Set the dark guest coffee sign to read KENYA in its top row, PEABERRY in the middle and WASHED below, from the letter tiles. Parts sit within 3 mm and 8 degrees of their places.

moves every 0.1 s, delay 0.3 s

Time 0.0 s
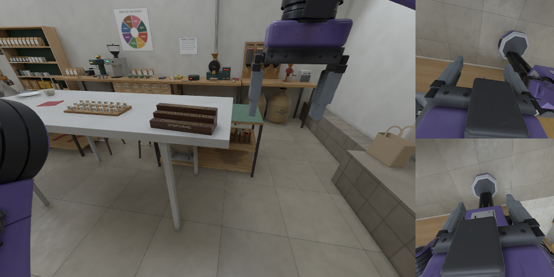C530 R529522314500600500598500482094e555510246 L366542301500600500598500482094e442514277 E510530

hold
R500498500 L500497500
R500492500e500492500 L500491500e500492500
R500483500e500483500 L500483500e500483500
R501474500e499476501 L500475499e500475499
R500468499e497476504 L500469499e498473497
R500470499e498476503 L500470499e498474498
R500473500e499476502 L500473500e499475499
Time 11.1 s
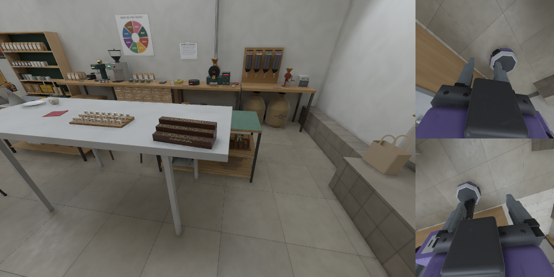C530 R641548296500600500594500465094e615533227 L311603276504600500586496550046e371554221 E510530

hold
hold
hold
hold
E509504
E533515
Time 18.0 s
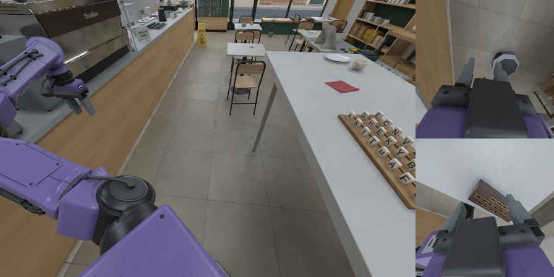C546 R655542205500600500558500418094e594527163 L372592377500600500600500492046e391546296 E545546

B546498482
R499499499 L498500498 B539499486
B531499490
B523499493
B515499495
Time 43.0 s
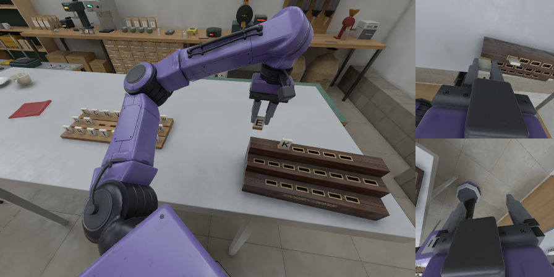C546 R655542205500600500558500418094e594527164 L538571340499600500598501480029e460544344 E545546

L548527487500501498500e542516490
L534535491e527522497
L518534496500501498500e514520502
L507527500e504517505
L501516501500501499500
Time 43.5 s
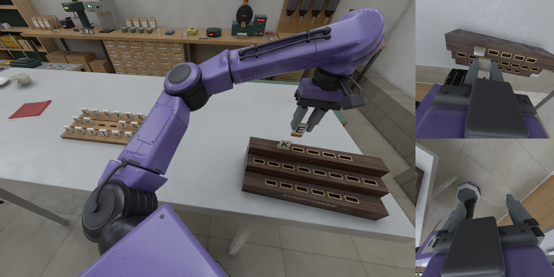C546 R655542205500600500558500418094e594527164 L565573333498600500598502479029e485544337 E545546

hold
hold
hold
hold
L500500501
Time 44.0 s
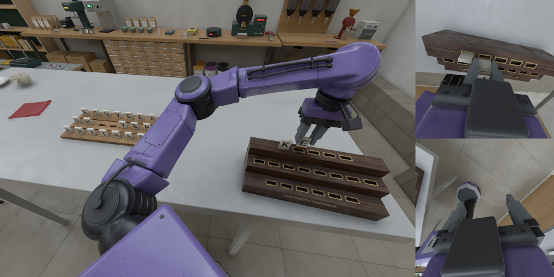C546 R655542205500600500558500418094e594527163 L570584331500600500597500477029e489550338 E545546

hold
hold
hold
hold
L500501500
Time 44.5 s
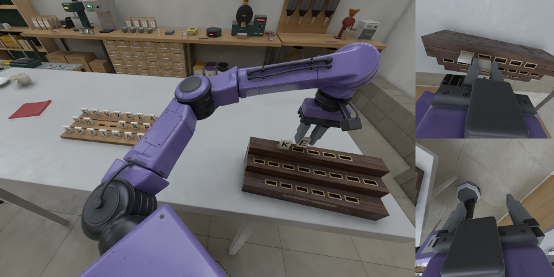C546 R655542205500600500558500418094e594527163 L570584331500600500597500477029e489550338 E545546

L500502500
L499504500
L499505500
L499506500
L500506500
L500506500
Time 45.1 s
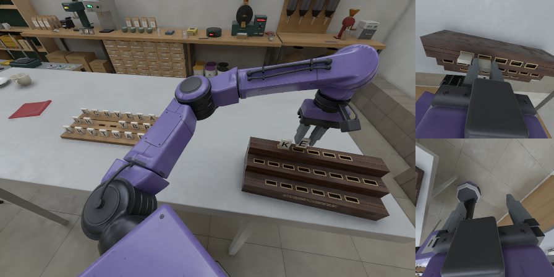C546 R655542205500600500558500418094e594527163 L570585331500600500597500477029e489550338 E545546

L500506500
L500506500
L500506500
L500505500
hold
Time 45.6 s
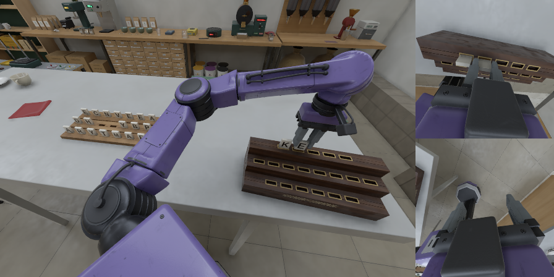C546 R655542205500600500558500418094e594527164 L570588331500600500597500477029e488552339 E545546

hold
hold
L500500501500500500500
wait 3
L500500500500500500510
L500501500500500500507
hold
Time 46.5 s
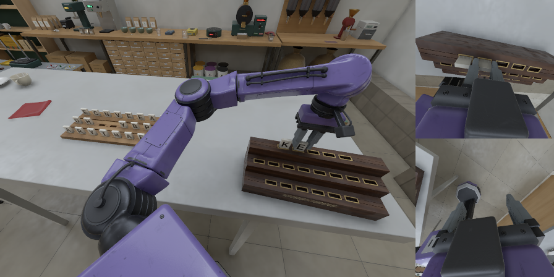C546 R655542205500600500558500418094e594527164 L570589332500600500597500477029e488552339 E545546

L500496499
L499488499
L498473500
L494460502500499500506e500477492
L484452506e490475495
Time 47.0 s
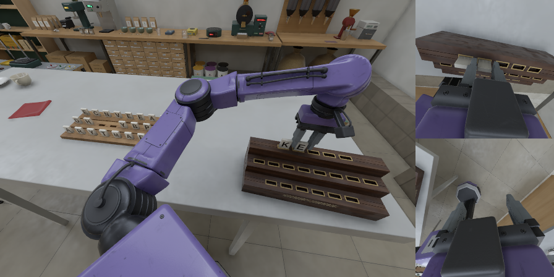C546 R655542205500600500558500418094e594527163 L570589331500600500597500477036e488552339 E545546

L472453510e479475499
L458465516500499500500e464482507
L447479520e453491513
L441495522e445502517
L439506523e443509517
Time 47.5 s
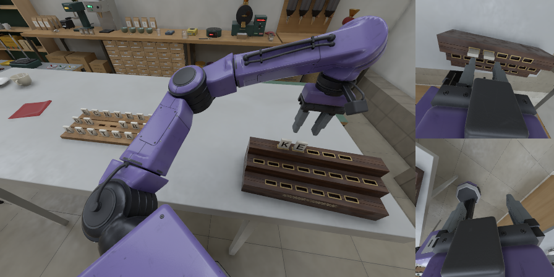C546 R655542205500600500558500418094e594527164 L565572333500600500598500478042e485543337 E545546

L441517522499499501500e442515514
L443523521e444521511
L446529520e446526508
L447532519500499501500e448528504
L447534519e448529500
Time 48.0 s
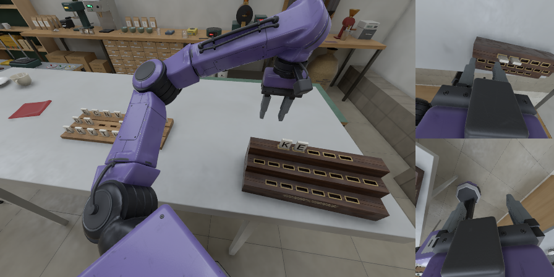C546 R655542205500600500558500418094e594527163 L540569342501600500598499479042e461544344 E545546

L446533520500499501500e448529495
L445530520
L444527520500499501500
L442523521
L441519522
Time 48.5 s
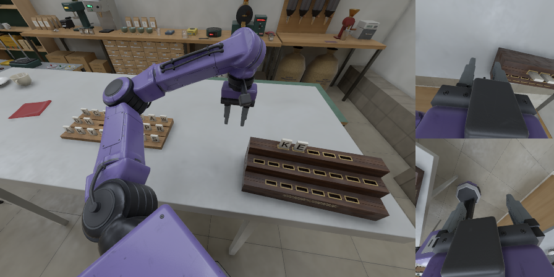C546 R655542205500600500558500418094e594527163 L516583351501600500598499480042e437556345 E545546

L440515522
L440511522500499501500
L439509522
L439507522500499501500
L438506523
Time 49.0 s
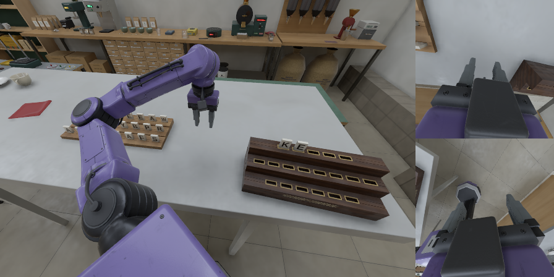C546 R655542205500600500558500418094e594527163 L490592361501600500598499481042e415566336 E545546

L438505523500499501500
L438505523
L439505522e483508478
L439505522500499501500e485501480
L438504523e487496482
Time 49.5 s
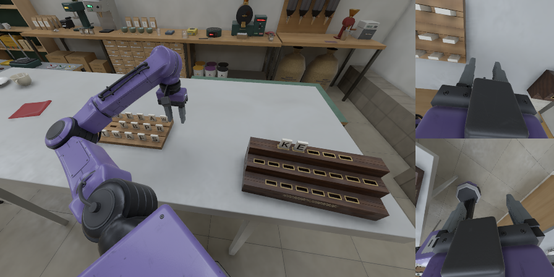C546 R655542205500600500558500418094e594527163 L463595371501600500598499482042e401574324 E545546

L438504523e489495484
L438504523501499501500e492495488
L438504523e495498492
L438504523
L438504522
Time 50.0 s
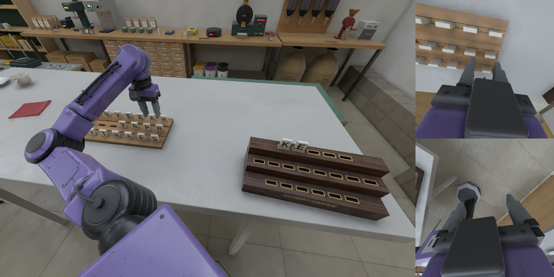C546 R655542205500600500558500418094e594527164 L435597381501600499599499483042e395575315 E545546

L438504522500499501500e503499505
L438504523
L439503523
L439503523501499501500
L441502522
